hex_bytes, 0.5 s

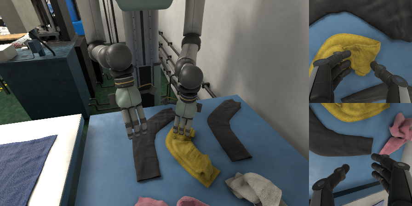R -75 396 366, 14 93 -35, 33 -37 -87, 50, tips 0 -35 145, 23 32 146, 0 33 147, -23 33 146. L 113 489 457, 0 100 0, 36 0 93, 43, tips 0 31 145, 23 -29 147, 0 -29 146, -23 -30 147. Base. Camera 1378, -1 62 78, 100 2 0

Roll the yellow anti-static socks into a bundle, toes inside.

7FE8008008008008009A880080080080080080080080080080080080080B7A49357808037FEA76800800800800800800800800800800800800800800800
